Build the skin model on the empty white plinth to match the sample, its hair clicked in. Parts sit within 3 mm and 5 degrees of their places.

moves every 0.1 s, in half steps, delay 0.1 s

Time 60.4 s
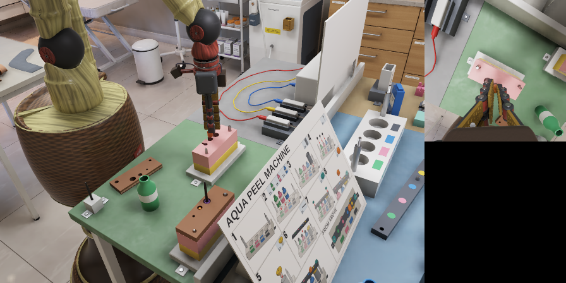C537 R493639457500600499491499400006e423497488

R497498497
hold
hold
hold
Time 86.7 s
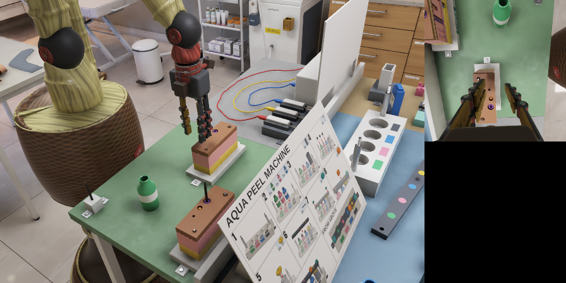C537 R482638450500600500418501557045e416495487

R399492450
R401498448
R401504445
R401506445
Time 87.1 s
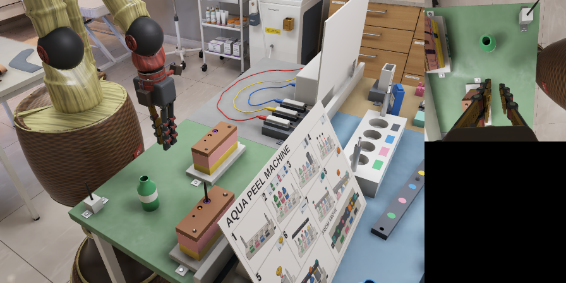C537 R459636439501600501418500557018e405492487

R401508445
R401508445499500501500
R401506445
R401506445
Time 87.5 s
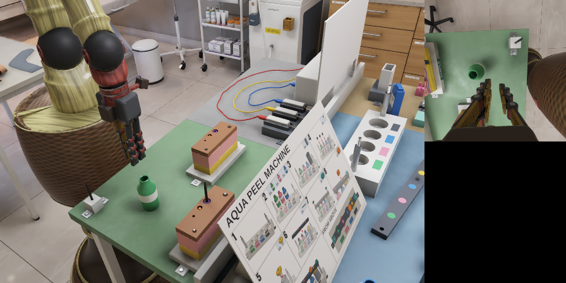C537 R439638427501600501418501557018e399492484

R402504447
R404502448
R406500451
R415500457
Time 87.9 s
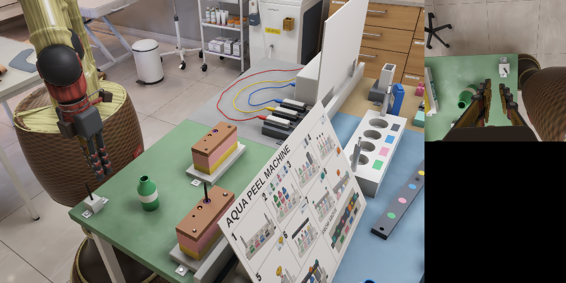C537 R420639416501600501418501557018e394492481

R437498469
R459498481
R480498491500500503500
hold
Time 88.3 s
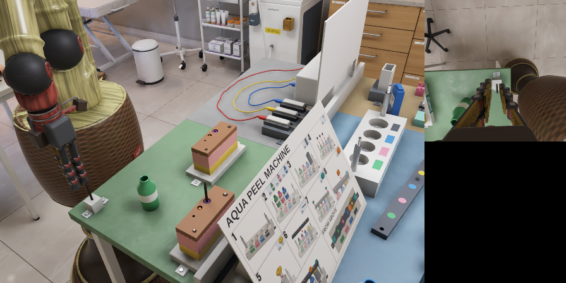C537 R408639410501600500418500557018e390493477

hold
hold
hold
hold
hold
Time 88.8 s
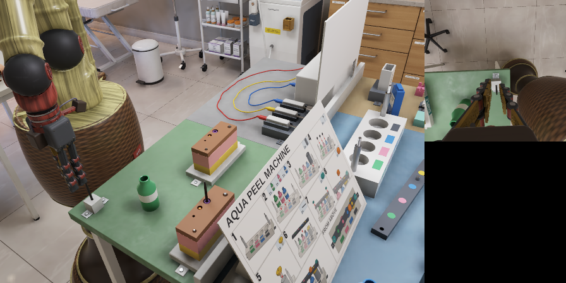C537 R408639409500600501418500557018e390493477

R498496504
hold
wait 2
R504502513
R511508523
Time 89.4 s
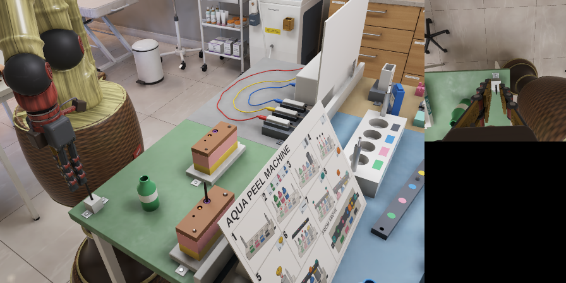C537 R408639410500600501418500557018e390493477

R512514527
R509518524497500500500
R504530516
R500542508500500500500
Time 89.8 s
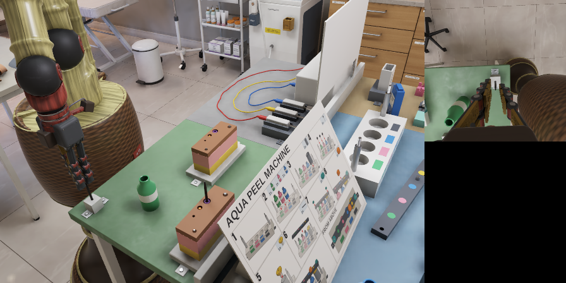C537 R411643414500600499418500557018e391493478

R498552504
R500552500
R499542501
R497526503
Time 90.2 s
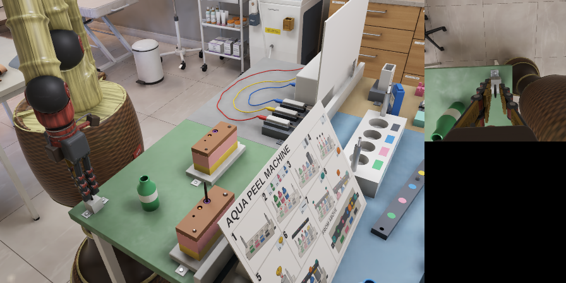C537 R411654414499600501418499557018e394497470

R498510504
hold
hold
R499496501499500499482
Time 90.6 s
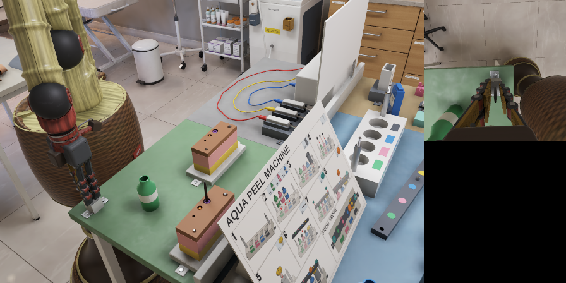C537 R411657415500600500418500557018e395499467

hold
R497498503500500500500
hold
hold
